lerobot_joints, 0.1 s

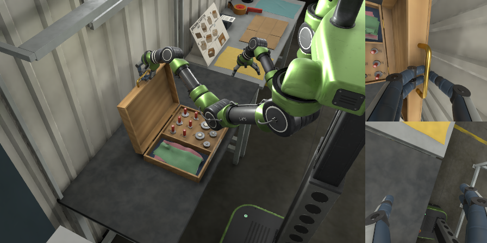R joints 48 8 99 24 -86 106, 415 -575 170, -8 -28 -96, -90 -39 19, 126, tips 0 -75 146, 12 74 146, -12 74 146. L joints -28 43 68 147 52 34, 790 -74 376, 45 0 -89, 89 0 45, 2, tips 0 11 145, 12 -8 147, -12 -8 147. Torso joints 812. Base. Camera 64 947 1357, 31 -62 -73, -89 -45 0
{"right_j1.pos": 48.1, "right_j2.pos": 7.7, "right_j3.pos": 98.9, "right_j4.pos": 24.2, "right_j5.pos": -86.5, "right_j6.pos": 105.5, "right_grip.pos": 100, "right_thumb_x.pos": 0.0, "right_thumb_y.pos": -75.4, "right_thumb_z.pos": 145.5, "right_index_x.pos": 11.5, "right_index_y.pos": 73.9, "right_index_z.pos": 146.4, "right_middle_x.pos": -11.5, "right_middle_y.pos": 74.1, "right_middle_z.pos": 146.4, "left_j1.pos": -28.4, "left_j2.pos": 42.9, "left_j3.pos": 68.5, "left_j4.pos": 146.6, "left_j5.pos": 52.1, "left_j6.pos": 33.8, "left_grip.pos": 2, "left_thumb_x.pos": 0.0, "left_thumb_y.pos": 11.0, "left_thumb_z.pos": 144.7, "left_index_x.pos": 11.5, "left_index_y.pos": -8.4, "left_index_z.pos": 146.6, "left_middle_x.pos": -11.5, "left_middle_y.pos": -8.5, "left_middle_z.pos": 146.7, "t1.pos": 812.3, "forward.pos": 0.0, "left.pos": 0.0, "turn_left.pos": 0.0}

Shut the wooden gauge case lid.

{"right_j1.pos": 48.1, "right_j2.pos": 7.7, "right_j3.pos": 99.0, "right_j4.pos": 24.2, "right_j5.pos": -86.4, "right_j6.pos": 105.5, "right_grip.pos": 100, "right_thumb_x.pos": 0.0, "right_thumb_y.pos": -75.3, "right_thumb_z.pos": 145.6, "right_index_x.pos": 11.5, "right_index_y.pos": 73.8, "right_index_z.pos": 146.5, "right_middle_x.pos": -11.5, "right_middle_y.pos": 74.0, "right_middle_z.pos": 146.5, "left_j1.pos": -30.1, "left_j2.pos": 37.7, "left_j3.pos": 78.4, "left_j4.pos": 145.4, "left_j5.pos": 55.0, "left_j6.pos": 33.1, "left_grip.pos": 0, "left_thumb_x.pos": 0.0, "left_thumb_y.pos": -3.2, "left_thumb_z.pos": 138.1, "left_index_x.pos": 11.5, "left_index_y.pos": 2.8, "left_index_z.pos": 141.5, "left_middle_x.pos": -11.5, "left_middle_y.pos": 3.6, "left_middle_z.pos": 141.5, "t1.pos": 812.5, "forward.pos": -0.1, "left.pos": 0.0, "turn_left.pos": 0.0}
